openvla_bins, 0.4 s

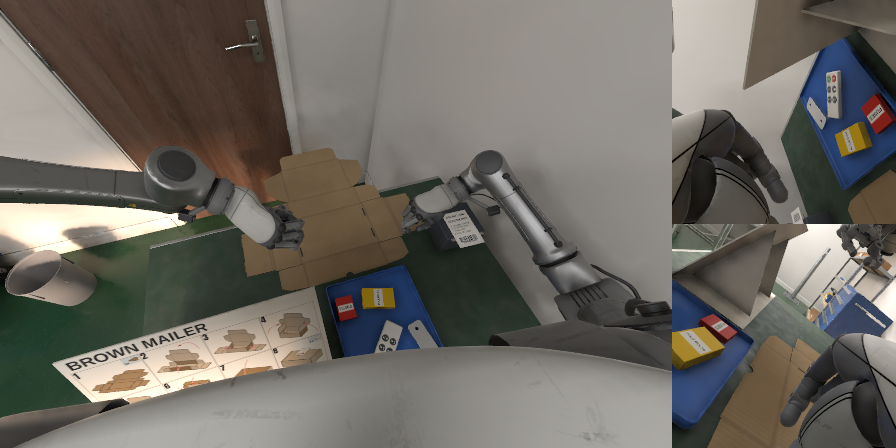R 213 18 737, -24 58 77, -93 10 -37, 9, tips 17 32 122, 18 67 123, 6 47 79, -11 43 71. L -84 2 554, 56 -6 82, -59 -72 35, 9, tips 17 -31 121, 18 -67 123, 7 -47 79, -11 -43 71. Base. Head -9 57. Camera 728, 0 -54 -84

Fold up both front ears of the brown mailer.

128 142 151 128 128 126 24 128 127 129 128 130 129 128 128 128 128 129 128 117 146 147 88 105 90 24 128 129 129 128 126 129 128 128 128 128 127 128 128 128 128 128 128
